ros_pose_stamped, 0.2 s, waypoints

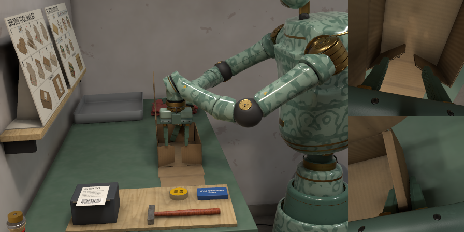R 557 -135 24, 40 1 -91, -2 -100 -2, 14. L 556 103 88, 4 0 -100, -100 3 -4, 60. Base. Camera 629 1681 641, -4 -96 -28, -100 6 -5
right_pose: {position: {x: 0.5572, y: -0.1348, z: 0.0241}, orientation: {x: -0.978, y: 0.011, z: -0.206, w: 0.006}}
right_gripper: {position: 0.0141}
left_pose: {position: {x: 0.5562, y: 0.1030, z: 0.0876}, orientation: {x: -0.696, y: 0.717, z: -0.012, w: 0.014}}
left_gripper: {position: 0.0595}
base: {forward: 0.0000, left: 0.0000, turn_left: 0.000}

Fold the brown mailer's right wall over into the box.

right_pose: {position: {x: 0.5602, y: -0.1344, z: 0.0217}, orientation: {x: -0.978, y: 0.011, z: -0.206, w: 0.006}}
left_pose: {position: {x: 0.5600, y: 0.1029, z: 0.0852}, orientation: {x: -0.696, y: 0.717, z: -0.012, w: 0.014}}
left_gripper: {position: 0.0592}
base: {forward: -0.0002, left: 0.0000, turn_left: 0.001}
